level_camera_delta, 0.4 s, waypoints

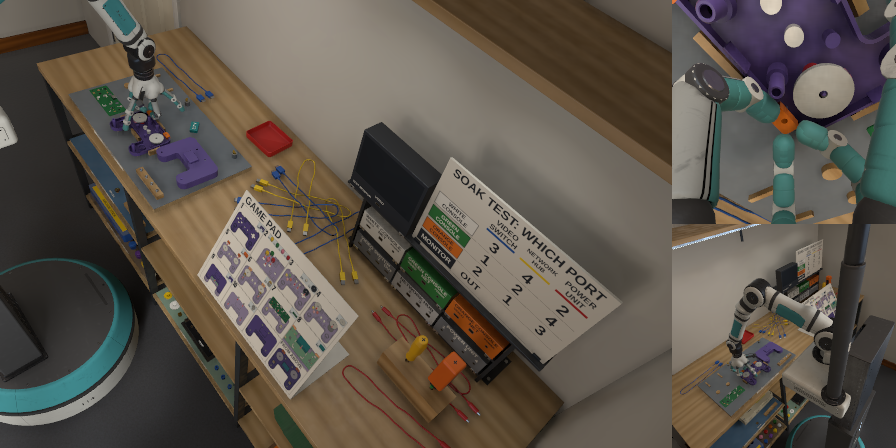R -431 1139 1288, 0 100 0, -64 0 77, 21, tips 0 -19 132, 98 -32 140, 11 14 133, -11 14 133, -97 -32 140. Base. Camera 1983, 13 78 62, 99 -17 0

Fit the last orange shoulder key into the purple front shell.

R498501498500500500485t500503499i500500500m499498499r502498499l500500500 B500500500
